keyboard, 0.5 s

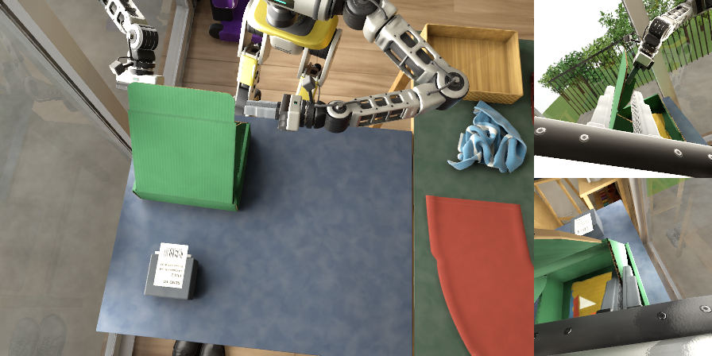R -346 1008 474, -15 56 -82, -97 9 23, 2. L -43 908 458, -99 2 13, 11 66 75, 25. Base. Camera 1220, 0 96 29, 100 0 0

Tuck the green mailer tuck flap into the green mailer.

R> x2 L> a41 w5 i1 e1 x3
